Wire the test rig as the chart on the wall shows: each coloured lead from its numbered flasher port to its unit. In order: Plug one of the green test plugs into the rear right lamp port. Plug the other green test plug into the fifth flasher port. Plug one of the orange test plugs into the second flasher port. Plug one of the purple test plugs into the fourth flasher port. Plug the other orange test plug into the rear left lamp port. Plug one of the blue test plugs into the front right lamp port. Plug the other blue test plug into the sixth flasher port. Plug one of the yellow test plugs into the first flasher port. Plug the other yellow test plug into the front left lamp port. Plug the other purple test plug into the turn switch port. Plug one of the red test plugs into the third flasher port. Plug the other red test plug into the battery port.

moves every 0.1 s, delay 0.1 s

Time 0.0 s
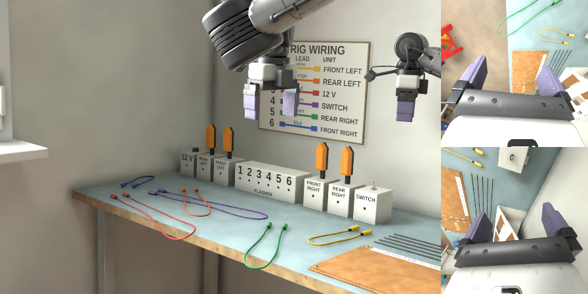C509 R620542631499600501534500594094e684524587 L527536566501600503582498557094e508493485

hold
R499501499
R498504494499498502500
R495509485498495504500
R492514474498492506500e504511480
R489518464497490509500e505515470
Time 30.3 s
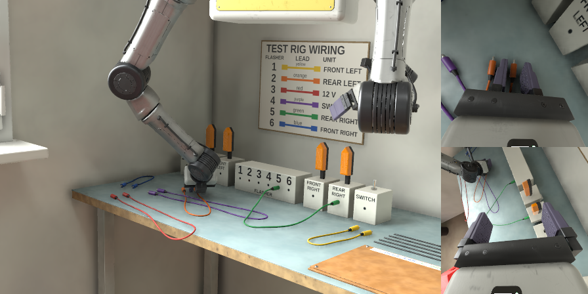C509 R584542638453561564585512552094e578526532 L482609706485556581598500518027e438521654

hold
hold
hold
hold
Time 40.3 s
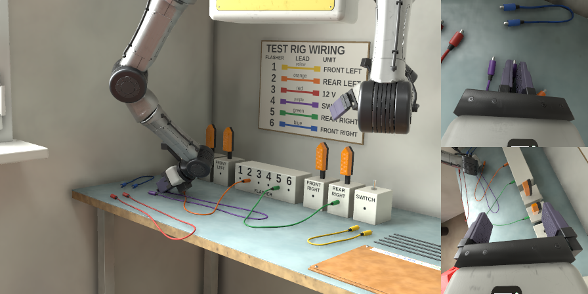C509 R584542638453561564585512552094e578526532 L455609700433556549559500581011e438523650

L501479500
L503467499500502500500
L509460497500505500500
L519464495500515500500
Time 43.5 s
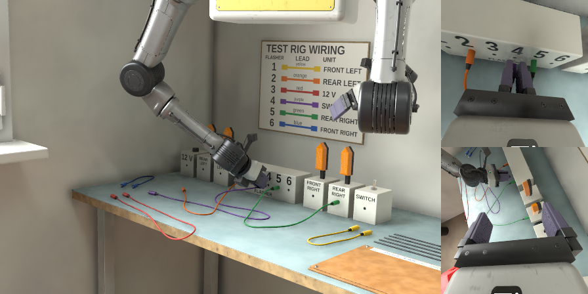C509 R584542638453561564585512552094e578526532 L533600688559556558570500428011e445520665

L504499504
L505498506
L508497508
L509497509
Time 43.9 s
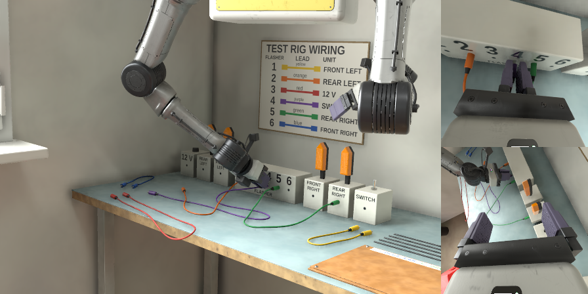C509 R583542637453561564585512552094e579526532 L534600689559557557570499428011e446520666

L510496511
L510496511
hold
hold
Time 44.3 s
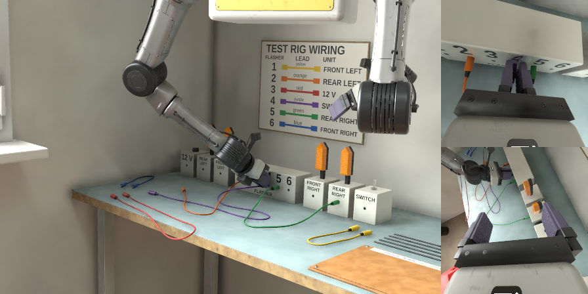C509 R583542637453561564585512552094e578526532 L536600690559558557570499428011e447520667

L507497507
L504498504
L501500501
L499501499
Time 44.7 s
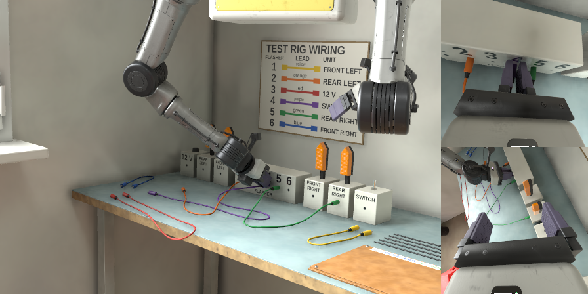C509 R583542637453561564585512552094e578526532 L536600690559557557570500428011e447520667

L498501498
Le500499502
L498501498
hold
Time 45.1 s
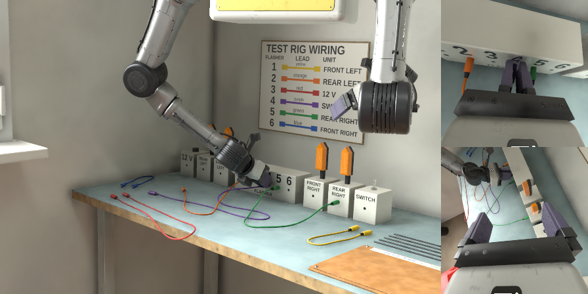C509 R584542638453561564585512552094e578526532 L536600690560556558570500428011e447520666

hold
L497501498500500501516
hold
hold
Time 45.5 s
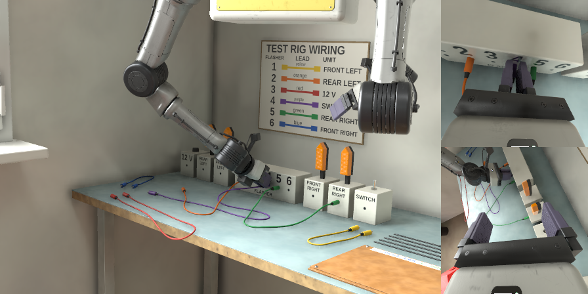C509 R584542638453561564585511552094e578526532 L536600690560555558570500428011e447520667

hold
hold
hold
L496494496
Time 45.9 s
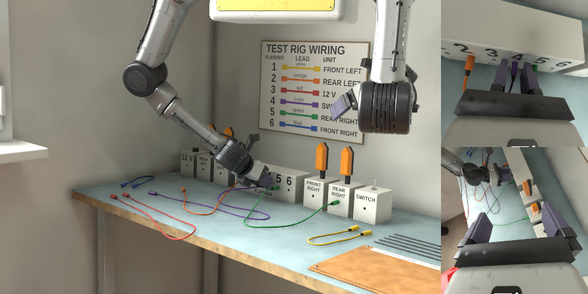C509 R584542638453561564585512552094e579526532 L535600689559556558570500428027e447520666

L488483491
L478474490499498500500
L469468495499494500500
L466471508499490500500
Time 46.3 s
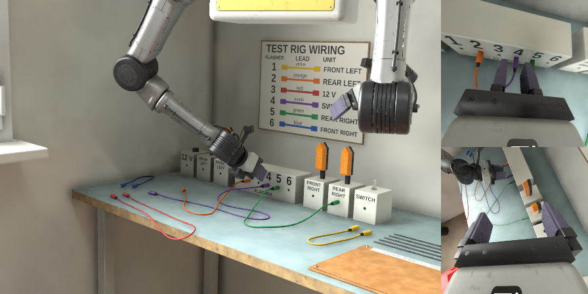C509 R584542637453561564585512552094e579526532 L528592686558557559571500430027e440516666

L467479523499486501500
L469485532499483501500
L471488533499482501500
L472490531499482501500e492488506
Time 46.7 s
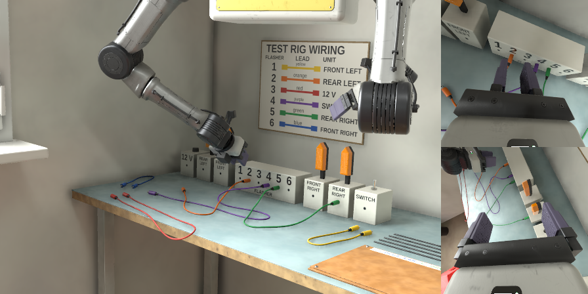C509 R584542638453561564585512552094e579526532 L514584696544558568585500447027e430508667

L473490531499482501500
L473490531499483501500
L472490530499483501500
L471491530499482500500
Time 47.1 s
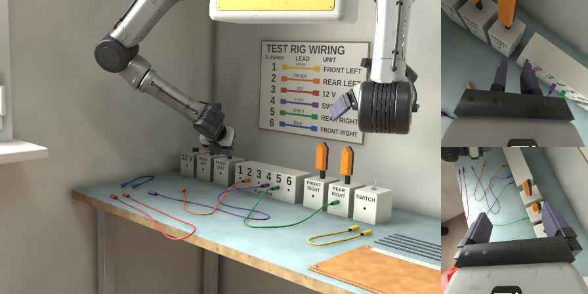C509 R584542638453561564585512552094e578526532 L502579709524560576595500470027e426503669

L471492531498482500500
L478494525499486500500
L489497512
L498500502500498501500
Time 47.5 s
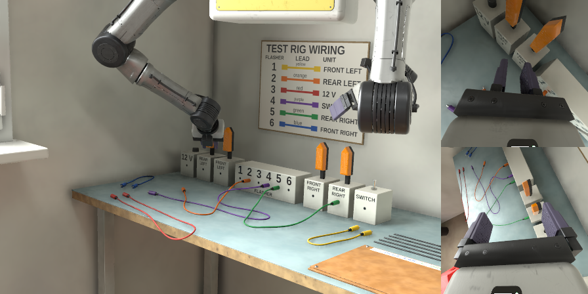C509 R583542638453561564585512552094e578526532 L492576720507561579600499492027e424500671

hold
hold
L500500500 B498498505
B496491519
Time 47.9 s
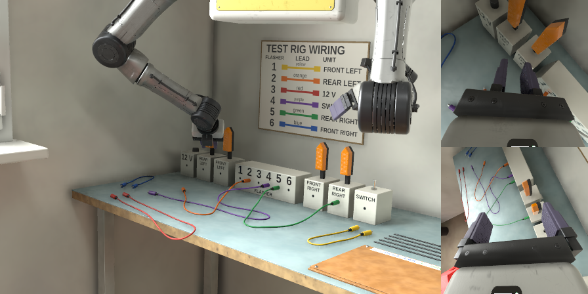C509 R584542638453561564585512552094e578526532 L492576720506561579600500493027e424500671

B493483538
B489476552
B487474558
B487476554
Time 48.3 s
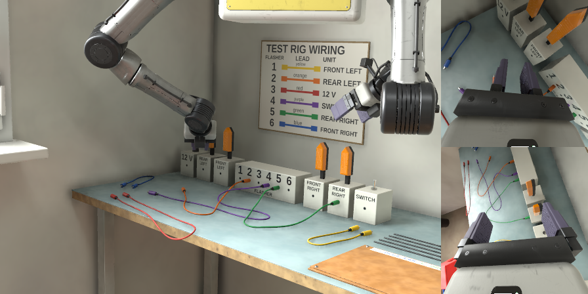C509 R583542637446561558578512561094e589526531 L483576708496562579600500504027e422500655

B489483542
B494491523
L498499501500500500500
hold
